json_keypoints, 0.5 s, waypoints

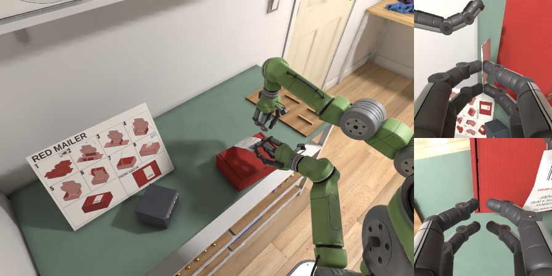R 610 -133 953, -3 -1 -100, 11 99 -1, 8, tips 19 -12 147, 18 12 147, -18 12 147, -18 -12 146. L 542 -27 955, 94 1 -34, -34 0 -94, 0, tips 18 4 147, 18 -7 146, -18 -5 146, -18 7 146. Base. Camera 161 537 1703, 53 -43 -73, -63 -77 0
{"right": {"points": [614.5, -132.0, 1072.8, 608.7, -146.5, 953.1, 611.8, -118.8, 952.8], "thumb": [18.5, -11.9, 147.0], "index": [18.4, 12.0, 146.6], "middle": [-18.4, 12.0, 146.5], "ring": [-18.4, -11.8, 146.5]}, "left": {"points": [429.0, -28.1, 995.8, 538.6, -26.6, 946.1, 545.3, -26.5, 964.9], "thumb": [18.5, 4.3, 146.6], "index": [18.4, -7.2, 146.3], "middle": [-18.4, -5.2, 146.1], "ring": [-18.4, 6.6, 145.9]}, "base": [0.0, 0.0, 0.000]}

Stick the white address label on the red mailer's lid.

{"right": {"points": [614.9, -114.2, 1063.3, 609.1, -128.9, 943.5, 612.3, -100.9, 943.2], "thumb": [18.6, -12.0, 147.1], "index": [18.4, 12.5, 146.7], "middle": [-18.4, 11.6, 146.7], "ring": [-18.4, -12.1, 146.6]}, "left": {"points": [427.2, -44.2, 968.8, 533.1, -47.8, 911.6, 541.1, -48.1, 929.9], "thumb": [18.5, -5.8, 141.5], "index": [18.4, 7.7, 139.3], "middle": [-18.4, 4.9, 141.9], "ring": [-18.4, -5.1, 140.1]}, "base": [0.1, 0.0, 0.000]}
